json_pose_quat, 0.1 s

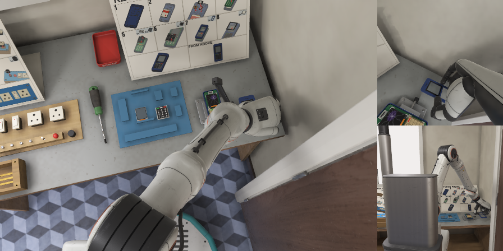R 574 -364 55, 23 6 -97, 24 -97 0, 27, tips 23 32 156, 23 98 157, 10 64 89, -15 61 80, -32 59 72. Camera 230 -174 1054, 29 1 -96, 0 -100 -1
{"arm": {"position": [0.574, -0.364, 0.055], "rotation": [0.016, -0.985, -0.121, -0.118], "gripper": 0.027, "thumb": [0.023, 0.032, 0.156], "index": [0.023, 0.098, 0.157], "middle": [0.010, 0.064, 0.089], "ring": [-0.015, 0.061, 0.080], "little": [-0.032, 0.059, 0.072]}}

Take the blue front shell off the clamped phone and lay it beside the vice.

{"arm": {"position": [0.571, -0.377, 0.024], "rotation": [0.011, -0.986, -0.117, -0.119], "gripper": 0.012, "thumb": [0.024, 0.046, 0.151], "index": [0.026, 0.085, 0.153], "ring": [-0.014, 0.061, 0.080], "little": [-0.031, 0.059, 0.072]}}
